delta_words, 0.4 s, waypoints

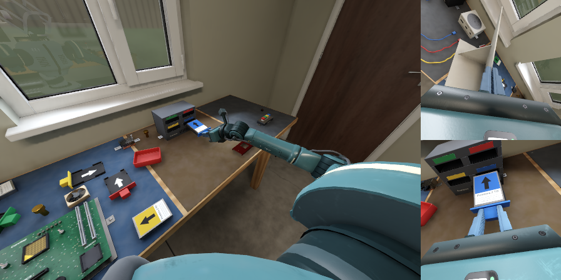R -17 403 571, -61 48 63, 72 0 70, 27. L -582 26 -151, -57 65 50, 19 -50 85, 2. Base. Head -28 38. Camera 463, 0 62 79, 100 0 0

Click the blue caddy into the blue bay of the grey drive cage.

R right 1 up 10 away 21 tipnear 5 ccw 7 tipright 5 close 25 L up 1 tipaway 0 close 2 B500500500
